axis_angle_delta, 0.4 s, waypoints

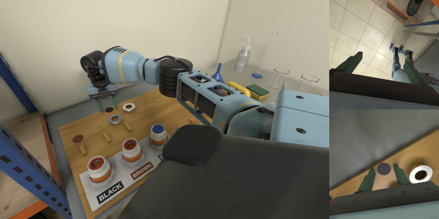R 642 -371 26, -1 0 -100, -59 -80 0, 50. L 261 344 294, 0 0 -100, 0 -100 0, 110. Base. Head -56 40. Camera 142 -71 453, 43 -64 -64, -83 -55 0

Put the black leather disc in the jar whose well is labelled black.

right position: 0.0 0.0 -0.2; rotation: -0.79 -0.61 0.03 0.3
left position: 0.0 0.0 0.0
base: 0.0 0.0 0.0
